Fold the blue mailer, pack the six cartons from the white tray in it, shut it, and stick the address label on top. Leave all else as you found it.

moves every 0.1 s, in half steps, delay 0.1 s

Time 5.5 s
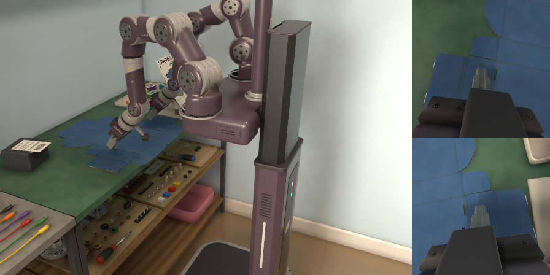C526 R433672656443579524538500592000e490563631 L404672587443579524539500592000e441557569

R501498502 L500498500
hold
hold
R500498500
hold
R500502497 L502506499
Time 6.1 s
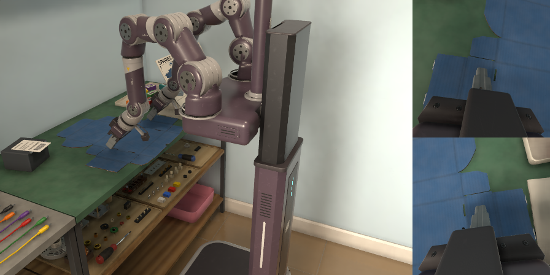C526 R433672656443579524538500592000e490563631 L404672587443579524539500592000e441557569

R498516494 L499522496
R497526493 L497532493
R499524496 L499530493
R502514499 L502520496
hold
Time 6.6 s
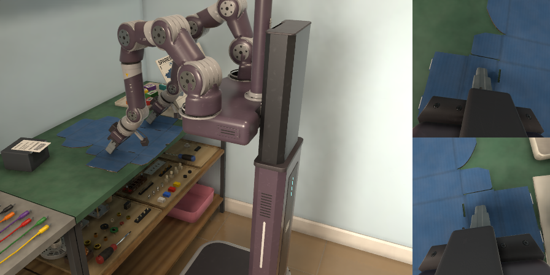C526 R432676656443579524538500592000e488567631 L403677586443579524538500592000e439563569

hold
R502500499
hold
R502502499
R502506499 L503506500
R502508499
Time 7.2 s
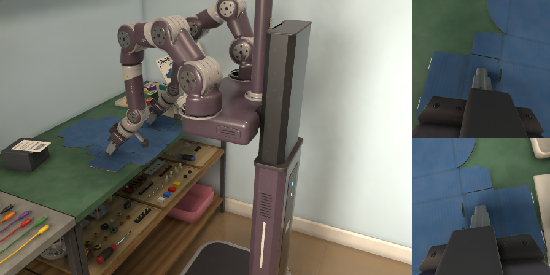C526 R432677656443579524538500592000e488567631 L403678586443578524538499592000e439564569

hold
L503506500499500498500
hold
hold
R511506491499502498500 L506504492499502498500
